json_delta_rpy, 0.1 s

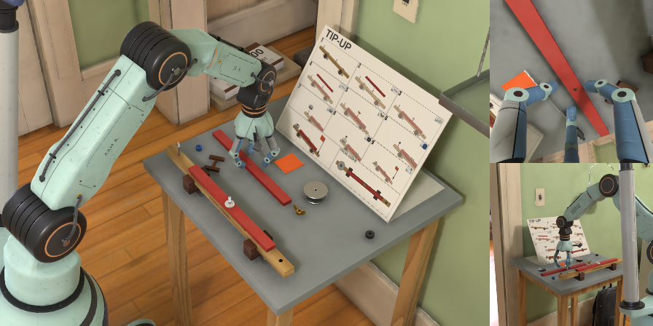R 471 244 30, -1 0 -100, -71 70 0, 48, tips 0 -32 147, 28 16 147, -27 16 146. Base. Camera 1 -1025 1274, 24 69 -68, 94 -33 0

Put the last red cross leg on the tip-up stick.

{"arm": {"position": {"x": 0.0, "y": 0.0, "z": -2.6}}}
